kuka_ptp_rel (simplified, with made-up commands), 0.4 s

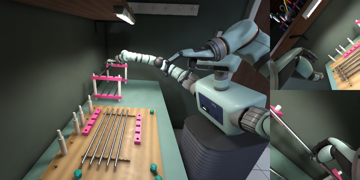R joints 119 88 -91 56 96 -46 33, 745 -578 202, 38 -16 -91, 86 -30 41, 8, tips 12 35 104, 18 56 106, 3 57 107. L joints 143 82 -63 111 115 -101 86, 537 169 386, 41 -8 -91, -89 16 -42, 43, tips 9 -11 104, 18 -67 106, 4 -67 105. Torso joints 71. Base. Camera 745 516 512, -21 -88 -42, -98 21 4

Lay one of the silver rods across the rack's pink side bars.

R: PTP_REL {A1 -0.21, A2 0.12, A3 -0.03, A4 0.27, A5 -0.22, A6 0.25, A7 0.21}
R: GRIP(0.0)
